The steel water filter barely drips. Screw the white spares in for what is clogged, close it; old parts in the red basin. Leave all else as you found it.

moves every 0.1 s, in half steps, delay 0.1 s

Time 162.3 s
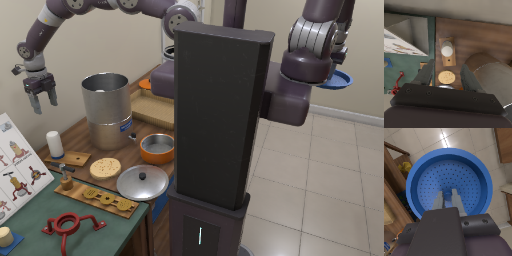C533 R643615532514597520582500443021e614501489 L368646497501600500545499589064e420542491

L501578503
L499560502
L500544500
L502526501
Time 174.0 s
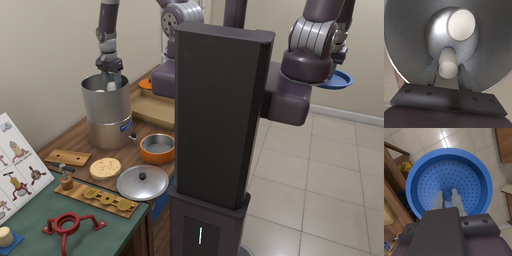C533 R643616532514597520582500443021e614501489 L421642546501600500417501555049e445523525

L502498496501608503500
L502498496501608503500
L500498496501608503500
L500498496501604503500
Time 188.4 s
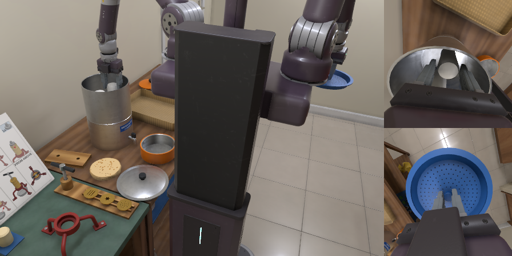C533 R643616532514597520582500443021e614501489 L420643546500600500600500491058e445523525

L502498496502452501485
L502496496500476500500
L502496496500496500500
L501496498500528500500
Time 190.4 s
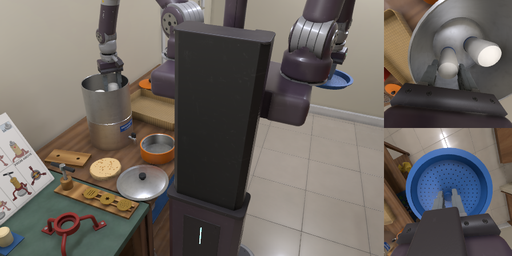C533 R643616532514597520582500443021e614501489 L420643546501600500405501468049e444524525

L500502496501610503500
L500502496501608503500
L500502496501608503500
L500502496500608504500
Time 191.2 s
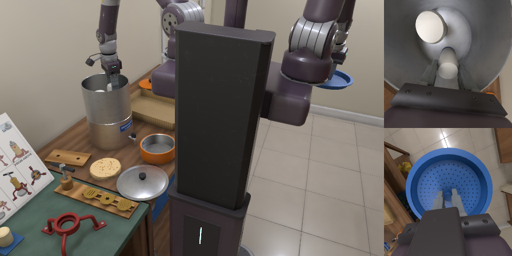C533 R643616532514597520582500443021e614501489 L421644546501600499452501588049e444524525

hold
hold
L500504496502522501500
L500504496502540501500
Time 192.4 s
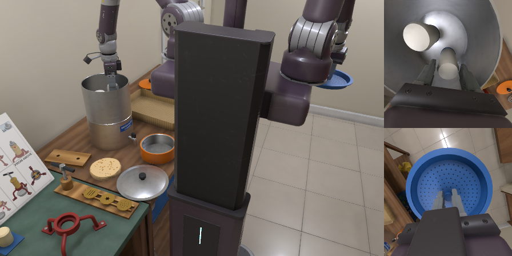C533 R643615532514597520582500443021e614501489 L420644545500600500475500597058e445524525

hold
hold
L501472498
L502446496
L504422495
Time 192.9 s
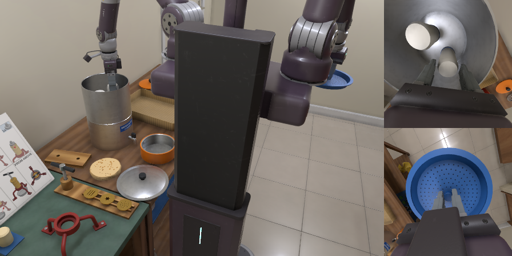C533 R643615532514597520582500443021e614501489 L420638546500600500475500597058e446519524

L508408491
L518404484
L529410473500500500506
L542424461
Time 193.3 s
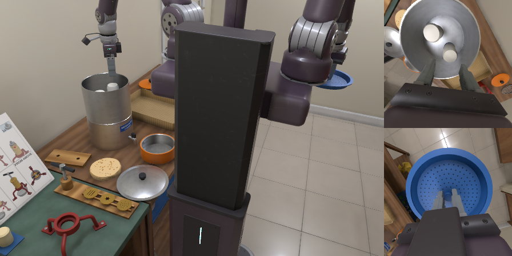C533 R643616532514597520582500443021e614501489 L423622544499600500475500597058e451508519

L549438456499500497506
L545456460
L532472470
L518486484
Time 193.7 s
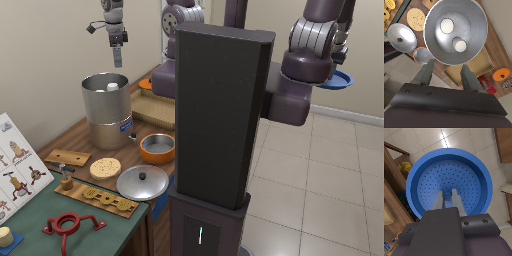C533 R643616532514597520582500443021e614501489 L432609536500600500475499597066e462494510

hold
hold
hold
hold
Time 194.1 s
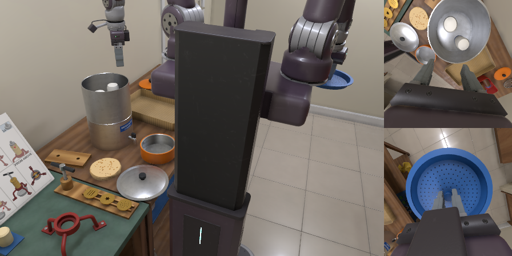C533 R643616532514597520582500443021e614501489 L433609535500600500475500597066e463493510

hold
B500499504
B499494516
B499488534
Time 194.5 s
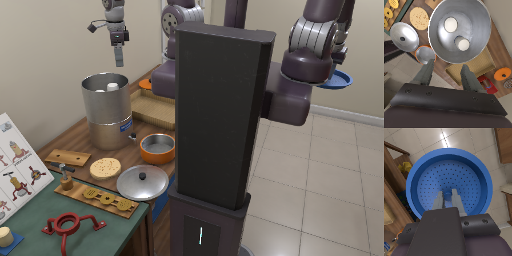C533 R643616533514597520583500444021e614501489 L432609534500600500474500597066e463493510

B499483549
B499480560
B499477566
B499477567
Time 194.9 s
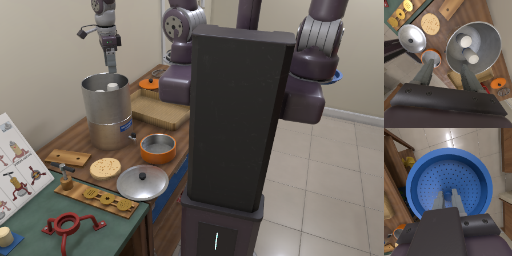C533 R636616545511597522590500457021e614501497 L428609515500600500460500592066e461493497

B499479562
B499483551
B499488536
B500494519
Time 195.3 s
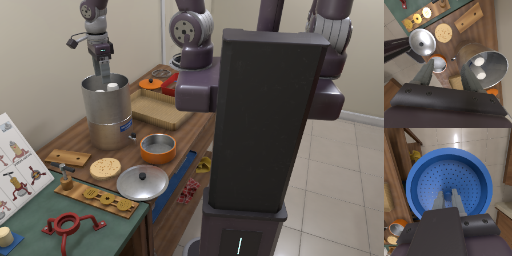C533 R626616558506597524597500474021e612501508 L427609491500600500444500583066e463493477

B500498511
B499497519
B498495536
B498493552
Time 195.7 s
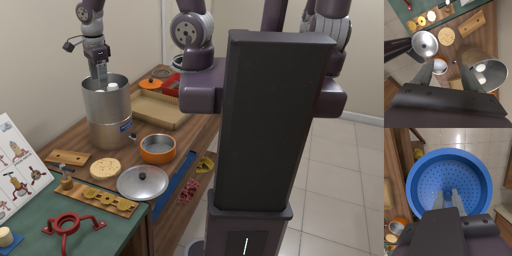C533 R619616563505597524598500480021e609501511 L425609483500600500439500579066e462493471

B497491562
B497490567
B497490567
L502498499 B497491560
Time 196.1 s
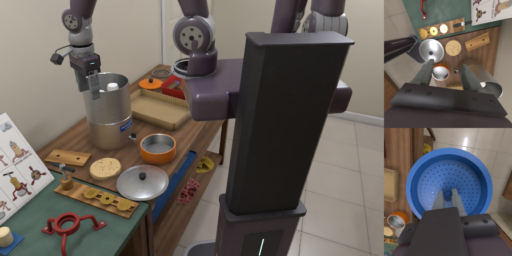C533 R600615572500597525600500499021e599501520 L424609457500600500425500566066e463493453

B498493549
B499496533
B499498516
B500500511
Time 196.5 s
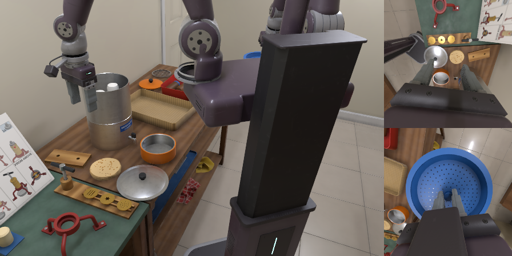C533 R589616576498597525600500510021e593501524 L426609443500600500418500558066e465493443

B501500522
B501500540
B501499554
B501499563
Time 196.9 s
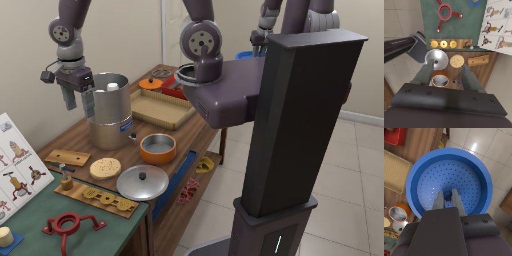C533 R577616579496597524598500518021e588501526 L426609433500600500414500551066e465493437

B501499567
B501499566
B501499559
B501500547
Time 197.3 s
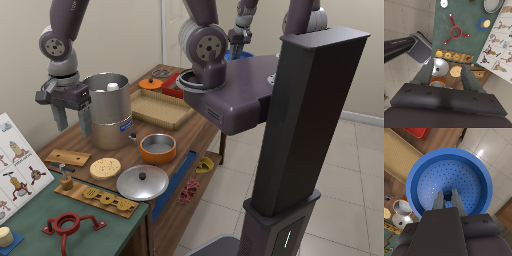C533 R549615580491597523592500538021e568501532 L432609405500600500405500532066e469493417

B501500531
B501500515
B502500512
B505501524
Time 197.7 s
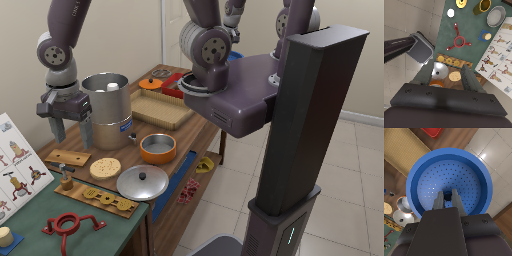C533 R539616580489597522590500544021e562501533 L434609397500600500403500525066e471493411

B509502541
B511504555
B513505564
B514505568
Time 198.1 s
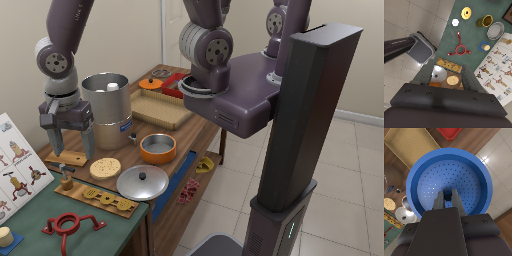C533 R516616578486597520582500557021e545501535 L439609382500600500401500510066e473493401

B514504566
B512503558
B509503546
B506502530
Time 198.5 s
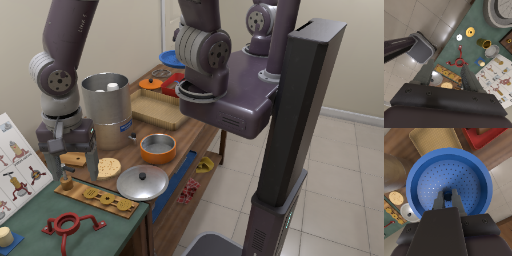C533 R491616572483597518572500569021e529501535 L446609367500600500400500495066e476493392

hold
hold
hold
hold
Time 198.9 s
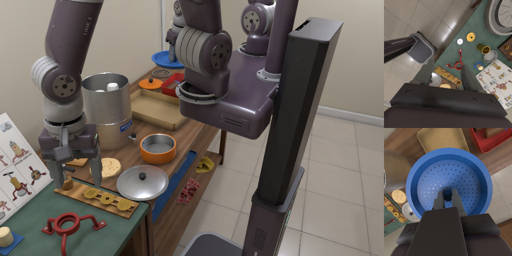C533 R486615570482597517570500572021e523501534 L448609363500600500400500491066e478493388

hold
hold
hold
hold
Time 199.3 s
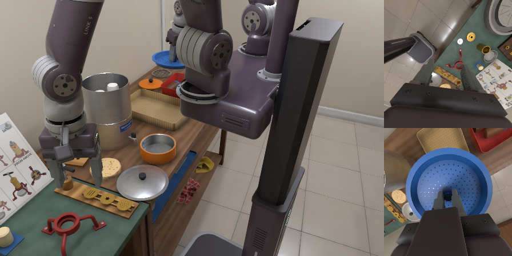C533 R485616570482597517570500572021e523501534 L448609363500600500400500491066e478493389

hold
R482500490500494500500
R458500480500488500500
R435502470500482500500
R421504463500478502500
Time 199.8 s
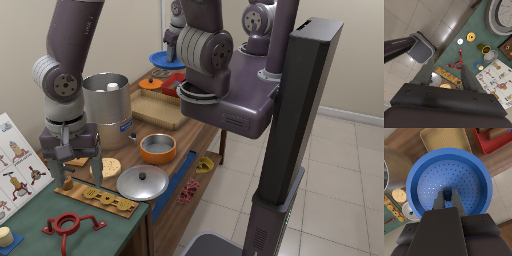C533 R480616567482597516565500576021e519503532 L448609363500600500400500491066e478493389

R411504458500478502500
R409502458500478502500
R411502458500478500500
R412504456500480502500
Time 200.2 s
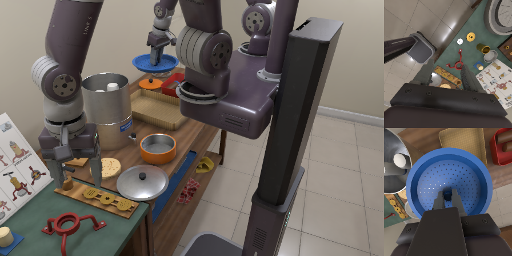C533 R460617559480597513552500585021e509508528 L448609363500600500400500491066e478493389

R410504456500482502500
R409502458500482502500
R411502458500482502500
R409502458500482502500
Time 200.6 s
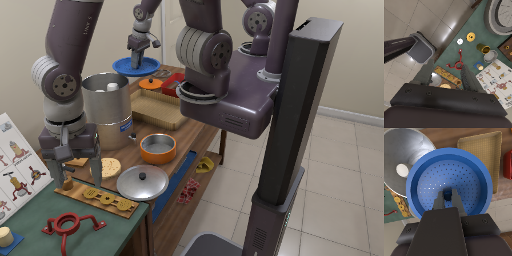C533 R441618550478597510540499592021e499515523 L448609363500600500400500491066e478493389

R411502458500484502500
R413504461500486502500
R422508465500488502500
R435514470500490502500
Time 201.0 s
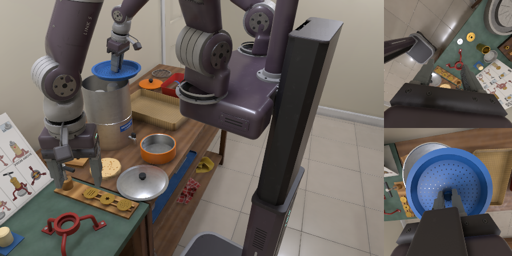C533 R422620541478597508530499595021e490527519 L448609363500600500400500491066e478493389

R461524482
R485528494
R498518500
hold
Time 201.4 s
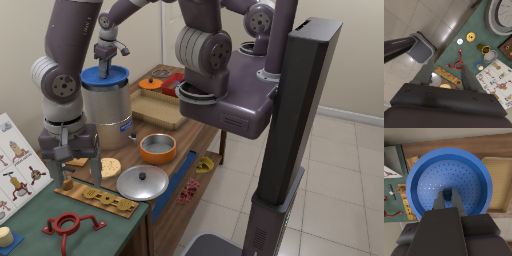C533 R414625538477597507527500596021e486535518 L448609363500600500400500491066e478493389

hold
hold
hold
hold
R503498503
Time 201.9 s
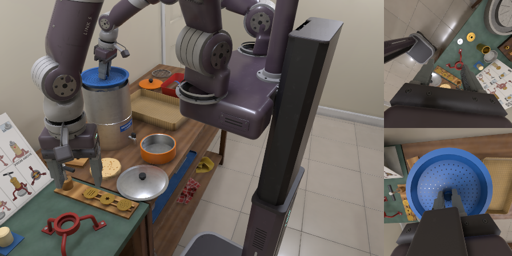C533 R414626537477597507527500596021e486535518 L448609363500600500400500491066e478493389

hold
hold
hold
R504500501
R504504501
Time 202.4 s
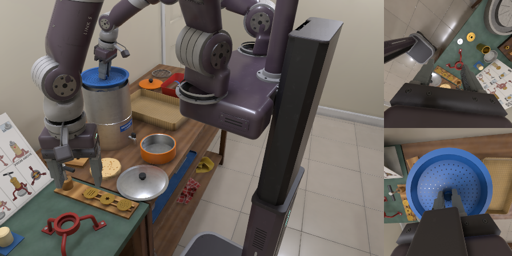C533 R414626538477597507527500596021e486535518 L448609363500600500400500491066e478493389

R504508501
R504508501
R504508501
R502510500
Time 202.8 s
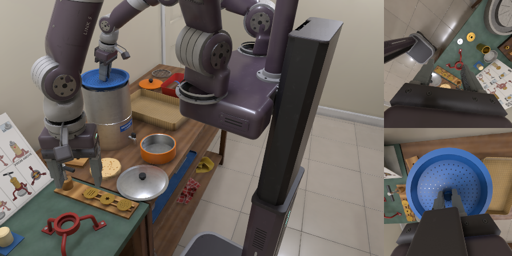C533 R414628538477597507527500596021e486537518 L448609363500600500400500491066e478493389

R502510500
R504508501
R504508501
R504510501
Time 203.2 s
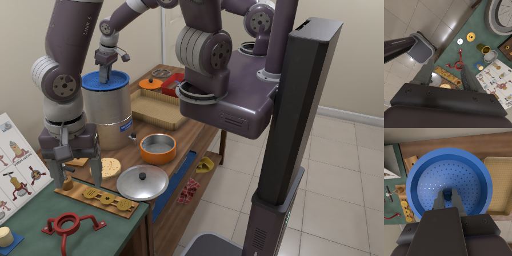C533 R414631538477597507527500596021e486539518 L448609363500600500400500491066e478493389

R502506500500500500521
hold
hold
hold
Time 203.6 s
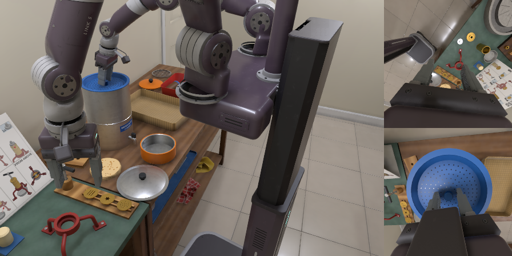C533 R414632538477597507527500596042e485540518 L448609363500600500400500491066e478493389

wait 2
R504472501
R507446497
R517430479500496502500
R529432457500492500500
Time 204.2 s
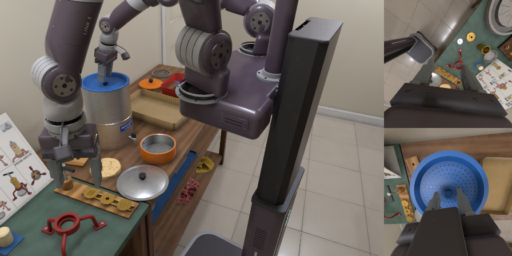C533 R415625537477597507527500596042e487531517 L448609363500600500400500491066e478493389

R544454434500488500500
R555482416498486500500
R561498410499484498500
R559500409500484498500
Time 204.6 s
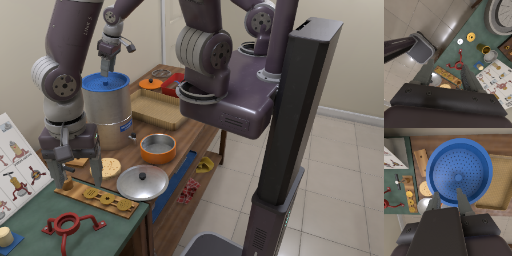C533 R424617522475597504518500598042e493517509 L448609363500600500400500491066e478493389

R559500407500482500500
R561500408498480500500
R561504408499478498500
R561512410499478498500
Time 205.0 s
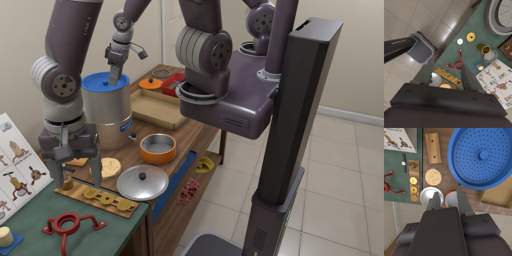C533 R436617503475597501504500600042e499510499 L448609363500600500400500491066e478493389

R558528411498478500500
R555544416498478500503
R549560425498480500500
R542574436500482500503
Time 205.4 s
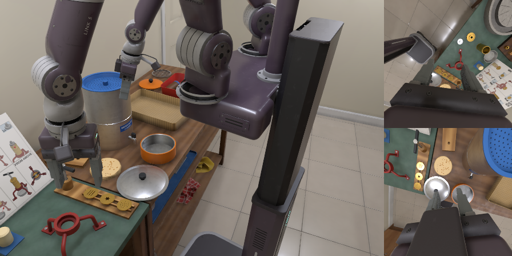C533 R447624485476597497489500599045e500511490 L448609363500600500400500491066e478493389

R536586445500484500500
R530592452498486500500
R530594454498486500500
R530594454498486500503e490582465 Le497502497
